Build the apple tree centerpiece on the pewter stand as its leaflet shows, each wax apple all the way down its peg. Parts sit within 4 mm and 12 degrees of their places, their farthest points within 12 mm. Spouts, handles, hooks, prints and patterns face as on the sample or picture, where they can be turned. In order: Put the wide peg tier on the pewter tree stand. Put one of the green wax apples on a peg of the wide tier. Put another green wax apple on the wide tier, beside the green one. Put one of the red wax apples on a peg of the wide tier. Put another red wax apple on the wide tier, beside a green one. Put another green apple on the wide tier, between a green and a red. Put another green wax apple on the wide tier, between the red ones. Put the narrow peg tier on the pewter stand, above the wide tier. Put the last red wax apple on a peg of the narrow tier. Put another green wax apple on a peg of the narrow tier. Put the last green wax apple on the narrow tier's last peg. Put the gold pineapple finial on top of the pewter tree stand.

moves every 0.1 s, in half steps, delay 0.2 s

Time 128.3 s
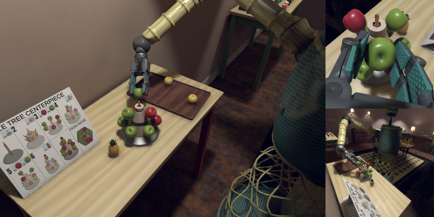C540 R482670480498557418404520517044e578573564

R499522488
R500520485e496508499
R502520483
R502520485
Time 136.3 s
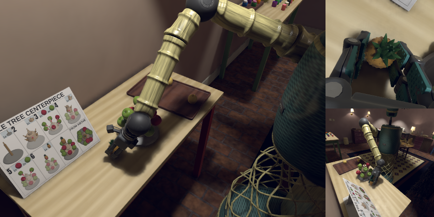C540 R458706425453586520541501591042e541576483

R500498500500500500494
R500486500
R502464499
R515442496
R537424492502498499500
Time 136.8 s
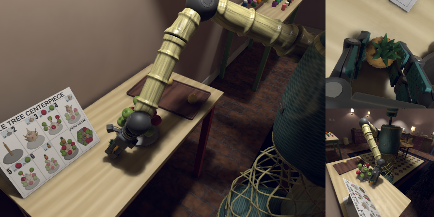C540 R458705425453586520540501591041e541575483

R558420490502494499500e541416514
R573426494500490500500
R582432504500490500500
R580434520499490498500
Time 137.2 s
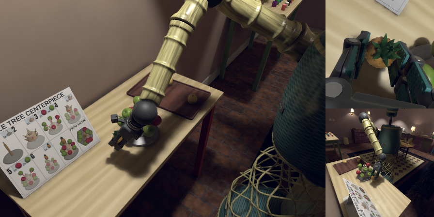C540 R465689424452586520538500592041e547561486

R577436533499490498500
R576436541499490498500
R572440551501490498500
R568442560501490498500
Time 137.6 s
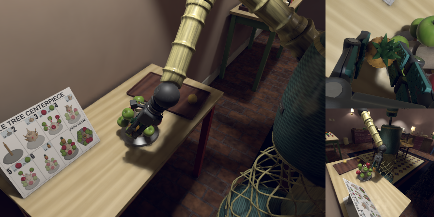C540 R483674428450585515531501595041e558545495

R557450571500490500500
R540460584500490500500
R516474581
R488486563501498498500
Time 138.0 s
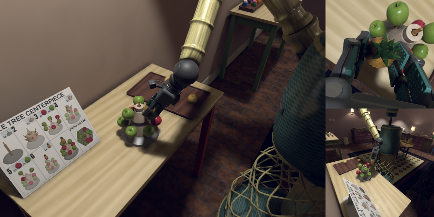C540 R497661440449585512523501597041e573533511

R477496537
R485500514
hold
R502502499
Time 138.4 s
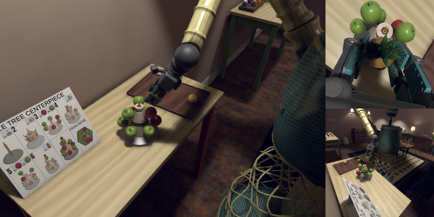C540 R497657454450586510520500598041e580531524

hold
hold
hold
R499502498
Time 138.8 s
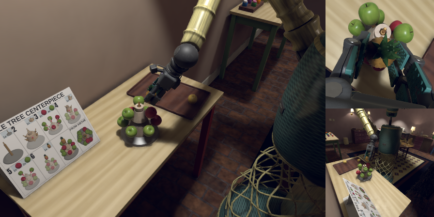C540 R497657455450586510520500598041e580531524

hold
R499502498
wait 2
R482500503
R463498508498500501500
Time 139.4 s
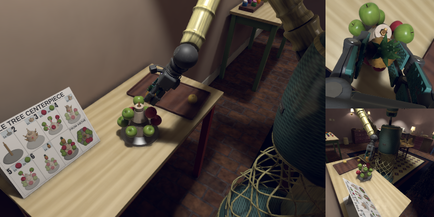C540 R497657454450586510520500598041e580531524

R456500512
R456502514
R463508510
R474518505
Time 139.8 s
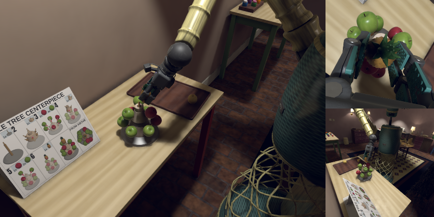C540 R490656456450586510520501598041e578533525

R486526504
R496524501e493504496
R502522499498500501500e495502495
R503524497
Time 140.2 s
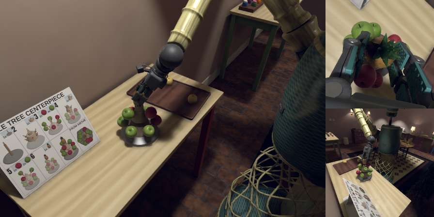C540 R484660458450586510520501598041e575537525

R501526496
R501524496
hold
R501508498
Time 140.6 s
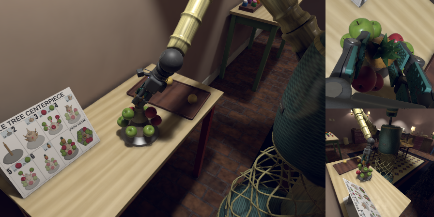C540 R484664458449586510521501598041e572538524

R501508498
hold
R500502500500500500500
hold
hold
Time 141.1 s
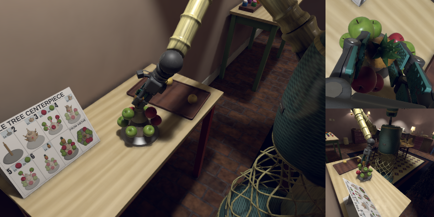C540 R484665458449585510521501598041e572539523

hold
R499502498500500500524
hold
hold
hold
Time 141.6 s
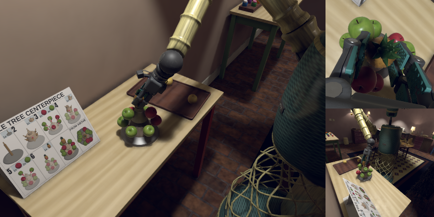C540 R484665458449586510521501598042e572539523

hold
R504502499
R507502496498498499500
R515492494
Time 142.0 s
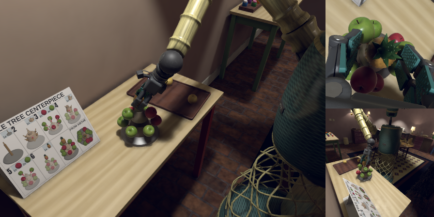C540 R484665458449586510520501598066e572539523

R526478497500500500500
R534452503
R541432512
R537420523
